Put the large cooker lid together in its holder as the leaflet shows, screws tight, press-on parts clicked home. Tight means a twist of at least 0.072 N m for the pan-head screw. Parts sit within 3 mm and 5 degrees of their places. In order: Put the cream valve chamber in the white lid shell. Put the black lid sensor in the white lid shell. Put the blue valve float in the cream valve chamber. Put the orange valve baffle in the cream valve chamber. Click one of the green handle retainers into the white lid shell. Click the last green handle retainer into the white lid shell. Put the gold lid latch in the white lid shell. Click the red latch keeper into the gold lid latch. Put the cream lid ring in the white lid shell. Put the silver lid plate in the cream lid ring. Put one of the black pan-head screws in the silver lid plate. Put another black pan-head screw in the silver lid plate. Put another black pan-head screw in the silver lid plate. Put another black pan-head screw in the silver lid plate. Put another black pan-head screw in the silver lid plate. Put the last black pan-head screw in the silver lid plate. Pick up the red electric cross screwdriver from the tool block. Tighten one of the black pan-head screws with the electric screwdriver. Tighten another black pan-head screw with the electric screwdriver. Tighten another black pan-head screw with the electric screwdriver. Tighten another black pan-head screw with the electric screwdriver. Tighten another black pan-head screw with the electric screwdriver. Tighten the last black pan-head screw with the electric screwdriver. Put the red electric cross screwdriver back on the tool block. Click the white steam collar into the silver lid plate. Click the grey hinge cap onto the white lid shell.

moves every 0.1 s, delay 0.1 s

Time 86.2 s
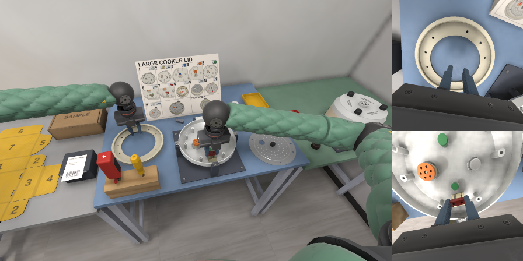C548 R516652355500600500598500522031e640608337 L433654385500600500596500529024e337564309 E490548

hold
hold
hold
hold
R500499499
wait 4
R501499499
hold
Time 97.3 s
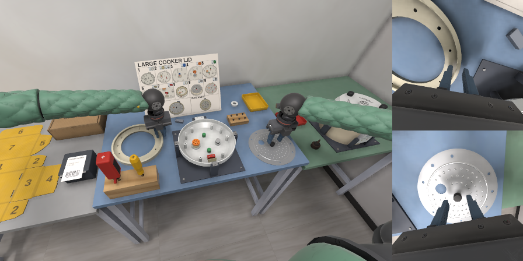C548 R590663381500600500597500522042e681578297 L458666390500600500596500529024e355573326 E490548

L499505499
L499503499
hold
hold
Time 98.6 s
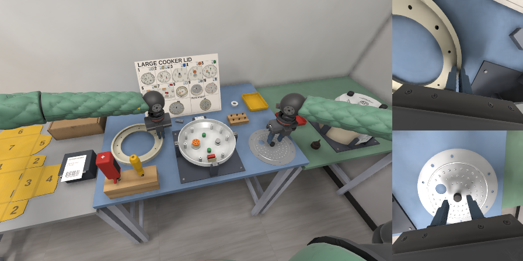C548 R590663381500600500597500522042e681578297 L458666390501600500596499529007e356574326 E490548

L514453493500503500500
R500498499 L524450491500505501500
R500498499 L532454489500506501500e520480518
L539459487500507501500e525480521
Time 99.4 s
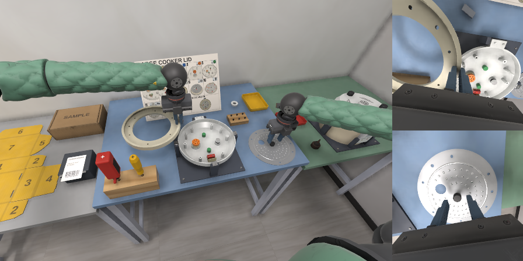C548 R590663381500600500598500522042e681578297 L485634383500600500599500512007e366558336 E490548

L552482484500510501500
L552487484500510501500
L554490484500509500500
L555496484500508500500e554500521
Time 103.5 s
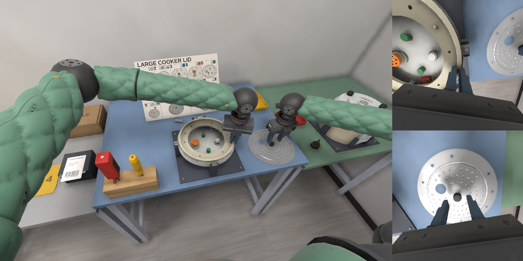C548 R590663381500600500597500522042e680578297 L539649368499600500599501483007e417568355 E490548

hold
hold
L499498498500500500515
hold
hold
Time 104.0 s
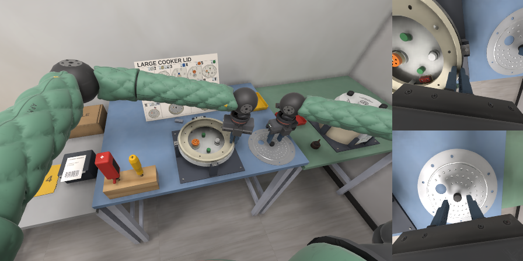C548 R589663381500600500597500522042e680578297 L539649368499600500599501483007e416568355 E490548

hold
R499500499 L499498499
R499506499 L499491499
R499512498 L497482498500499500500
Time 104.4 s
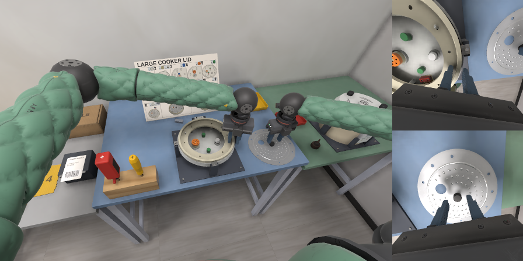C548 R589663381500600500597500522042e680578297 L539649368499600499599501483022e416568355 E490548

R499513498 L487469495
R499510499 L474459490501498500540
R499505499 L459457485500496500500
R499502499500500500460 L449462480500495500500
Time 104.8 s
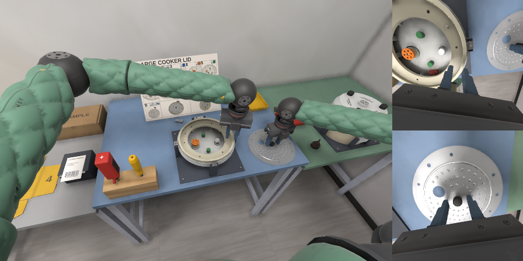C548 R589669381500600500597500522042e679580297 L534637366499600500599501485022e410561354 E490548

R499500499500500500460 L443469479500495500500
R499500499500500500460 L441472478500494500500
R500499499500500500462 L442475478499494500500
L441475477499493500500
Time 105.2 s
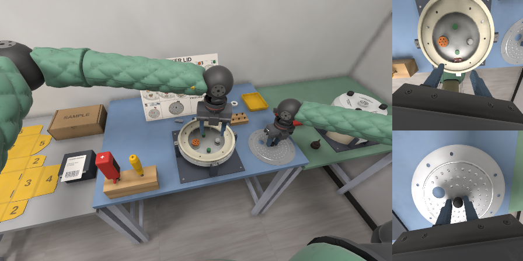C548 R590670381500600500597500522021e679581298 L512624358499600501600501492062e387553347 E490548

L439476477499493500500e444486469
L440478477500492500500
L438478477500492500500
L438479476499492500500
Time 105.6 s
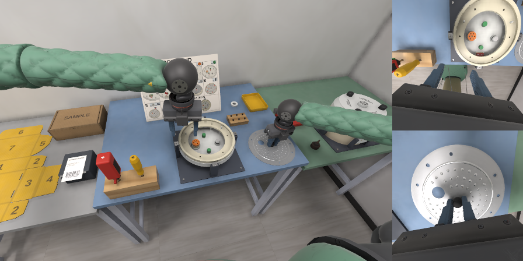C548 R590671381499600500597501522021e680581298 L487614349500600500600500502062e363547334 E490548

L439479477499493500500
L439481478500493500500e448491447
L438483477500493500500e449491441
L438487477500494501500
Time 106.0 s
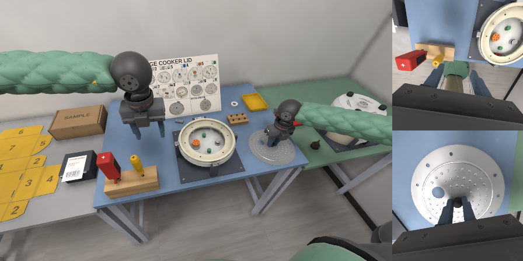C548 R590670381499600500597501522021e680581298 L462606340501600500599499513062e339543312 E490548

L437494477499495501500
L442505478499496500500
L456517483500496500500e473512450
L471525489
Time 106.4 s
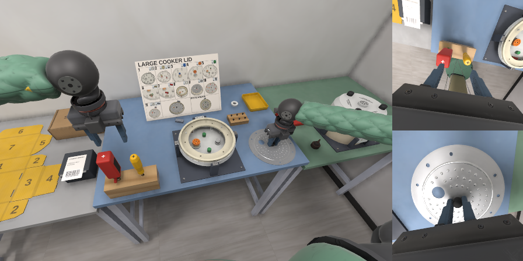C548 R591670381499600500597501522021e680581298 L437603331501600500598499521062e320544284 E490548

L487520495
L496511498
hold
L500500499
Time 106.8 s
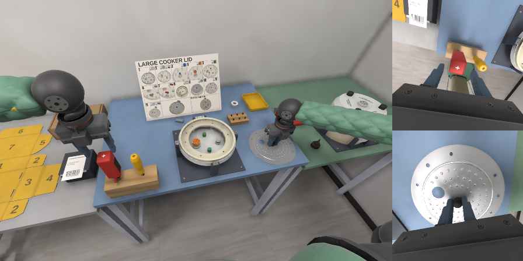C548 R591669382500600500597500522021e681581299 L430611328500600500597500523062e316548275 E490548

hold
hold
R499493499
R498484499
R495465497501498500500
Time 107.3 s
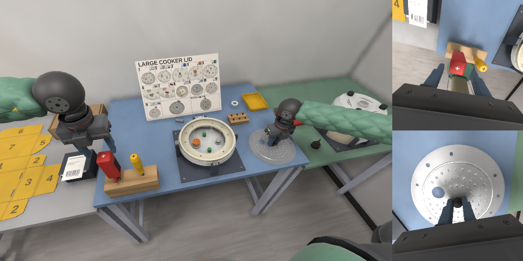C548 R591669382500600500597500522021e680581298 L430611328500600500597500523062e315548275 E490548

R490449494501496500500
R479440492500493500500
R468443491499490500500e492498518
R457451493500488500500e484506529
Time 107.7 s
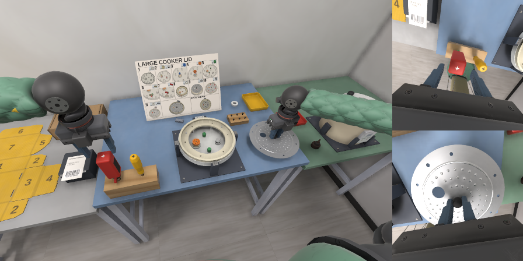C548 R586651380499600501596500528021e681576298 L430611328500600500597500523062e315548275 E490548

R448458495500487500500e477514538
R443470496499486500500e471522544
R439476497500485500500e464524549
R436483497500485500500e459525551
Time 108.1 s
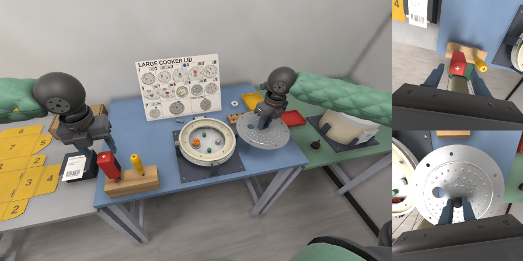C548 R567634378499600500589501545021e674580311 L430612329500600500597500523062e316548275 E490548

R436489497500485500500e455524550
R435496497500486500500
R434501496500487500500
R437508495500488500500
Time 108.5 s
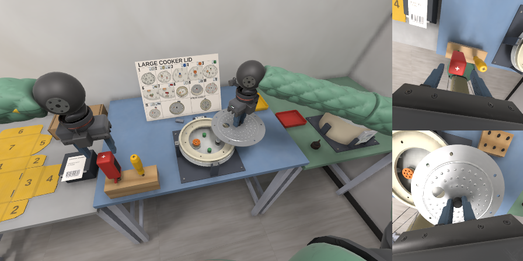C548 R539630377500600500577500563021e656590331 L430612328500600500597500523062e316548275 E490548

R442514494500490501500
R455523493500493501500
R473526494501496501500
R489521496
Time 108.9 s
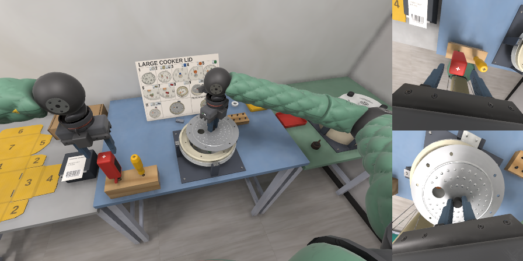C548 R516637375500600499567501574021e637600344 L430612328500600500597500523062e316548275 E490548

R499511498500499500500
R502504499
hold
hold
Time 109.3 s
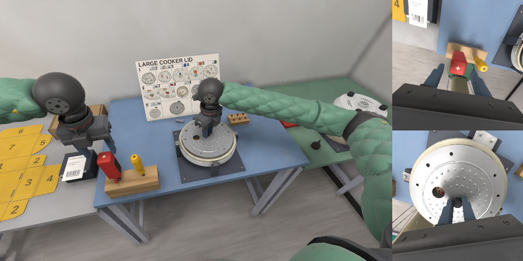C548 R513643374500600499566501576021e634604345 L430612328500600500597500523062e316548275 E490548

R500498499
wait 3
L501499499
hold
R503499499
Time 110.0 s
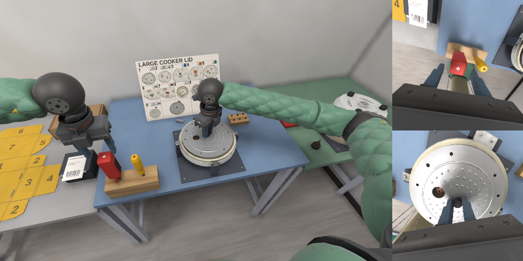C548 R512643374500600499566501575021e634604345 L430612328500600500597500523062e316548275 E490548

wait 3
R501498499
hold
R501499499
R501501499e498499502
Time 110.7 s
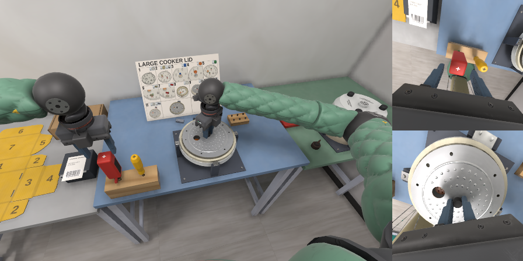C548 R513644374500600499566501575021e635604344 L430612328500600500597500523062e316548275 E490548

R501503499
R501503499
R501504499
R501503499
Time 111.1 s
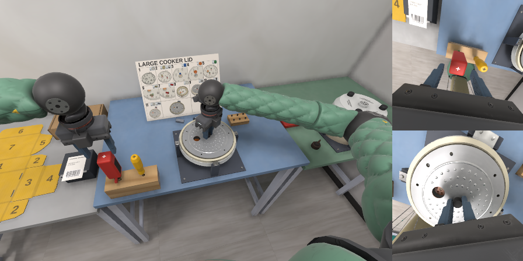C548 R513645374500600499566501575021e635603344 L430612328500600500597500523062e316548275 E490548

R501503499
R501503499
R501503499
R501504499
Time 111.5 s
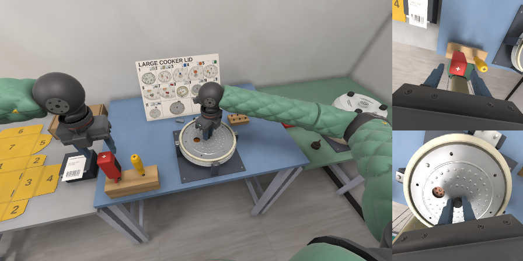C548 R513647374500600500566501576021e635604344 L430612328500600500597500523062e316548275 E490548

R501503499
R501498499
hold
hold
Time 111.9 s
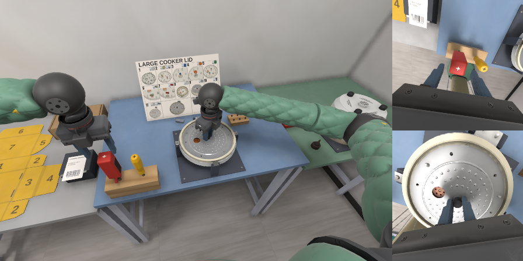C548 R513648374500600500566501576021e635605344 L430612328500600500597500523062e316548275 E490548

hold
hold
hold
R501499499500500500510
R501499499500501500508
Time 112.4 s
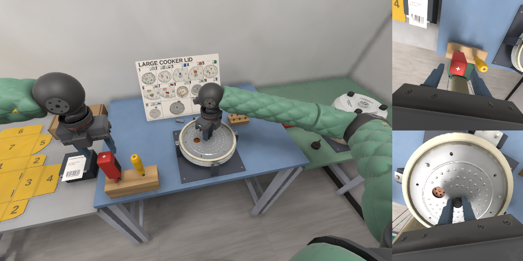C548 R513648374500600499565501576021e635605344 L430612328500600500597500523062e316548275 E490548

hold
hold
R501496499
R501485499
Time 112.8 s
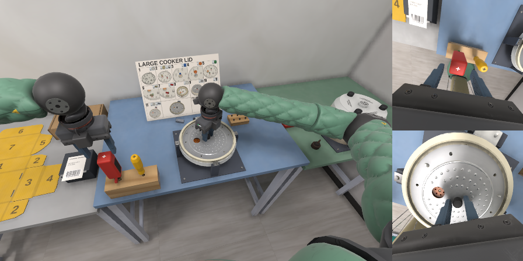C548 R513648374500600499566501575029e635605344 L430612328500600500597500523062e316548275 E490548

R503474502
R510468510
R520470521500499500494
R531478534
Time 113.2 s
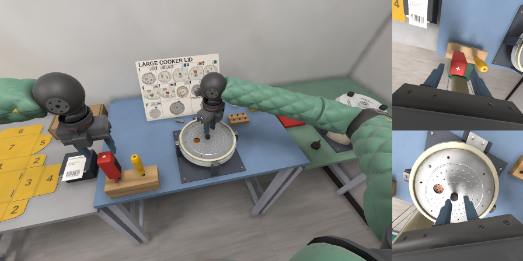C548 R516638377500600499566501575029e636601345 L430612328500600500597500523062e316548275 E490548

R538491542
R542504546
R541513546
R539521543501500500500
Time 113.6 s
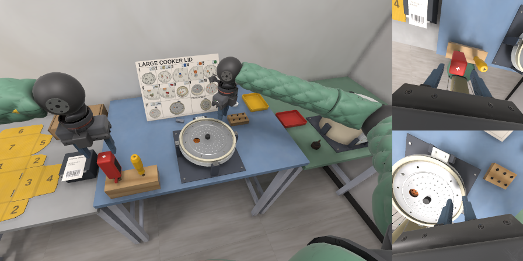C548 R531636395499600499566501576023e644595341 L430612328500600500597500523062e316548275 E490548

R537527542e506499495
R534532539
R529534533
R521536523
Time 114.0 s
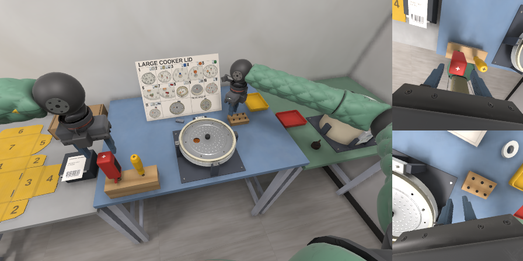C548 R546648413499600499566501576023e648594338 L430612328500600500597500523062e316548275 E490548

R512531513
R505521504
R501510500
hold
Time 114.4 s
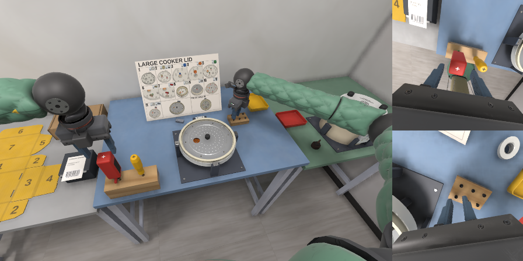C548 R551660418499600500566501575023e648598336 L430612328500600500597500523062e316548274 E490548

hold
hold
R500499499
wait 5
R499498499
hold
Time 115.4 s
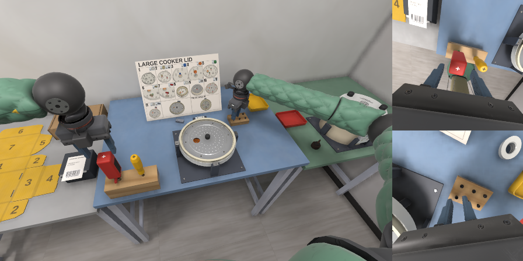C548 R550660418499600500566500576023e648598336 L430612328500600500597500523062e316548275 E490548

hold
R499499499
R498503499
R498508498
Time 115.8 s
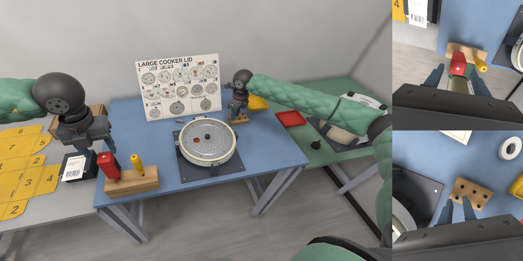C548 R550660418499600500566500576023e647598336 L430612328500600500597500523062e316548275 E490548

R499509498
R499507499
R500503499
R500501499
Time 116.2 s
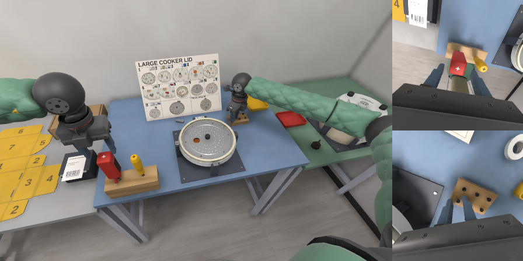C548 R549664418499600500566500576023e647600336 L430612328500600500597500523062e316548275 E490548

hold
R500499499500500500477
hold
hold
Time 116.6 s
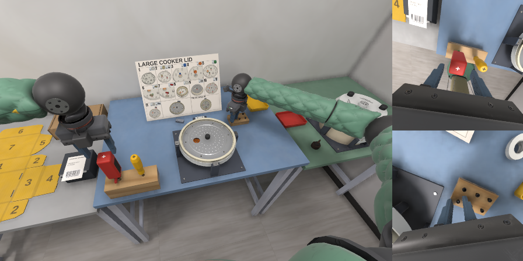C548 R549665418500600500566500576022e646600336 L430612328500600500597500523062e316548275 E490548

hold
hold
hold
R500488499
R498477498
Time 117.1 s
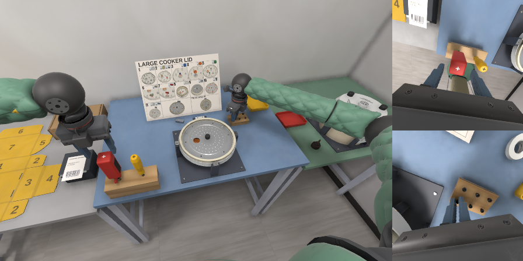C548 R549664417500600500566501576008e646600336 L430612328500600500597500523062e316548275 E490548

R490463494500501500500
R479457488500502500500e490490514
R466456483500503500500
R457460478500504500500
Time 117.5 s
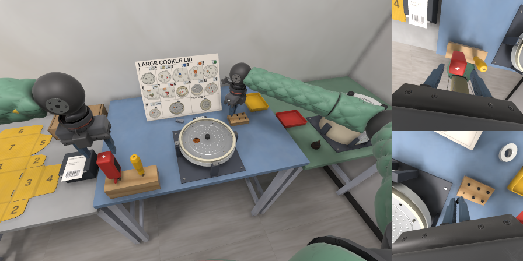C548 R543649415499600500567500574008e646596338 L430612328500600500597500523062e316548275 E490548

R452467475500505500500
R450470474500506500500
R449475474500506500500
R448481473500505500500e461505524
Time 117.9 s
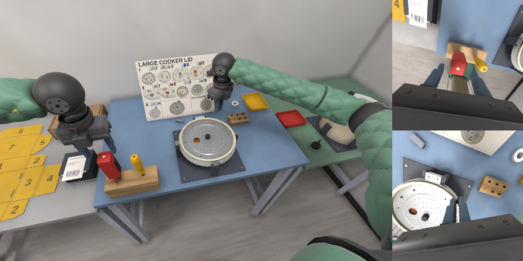C548 R523635404500600501573500569008e637596346 L430612328500600500597500523062e316548275 E490548

R447492472499505500500e459508522
R450501474499505500500
R460514479
R474523486
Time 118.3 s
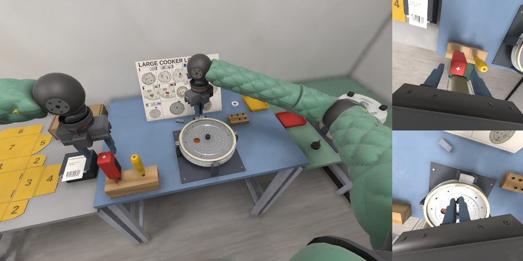C548 R501634393500600500577500563008e621599355 L430612328500600500597500523062e316548275 E490548

R489520493501501501500
R498512497
R502505499
hold
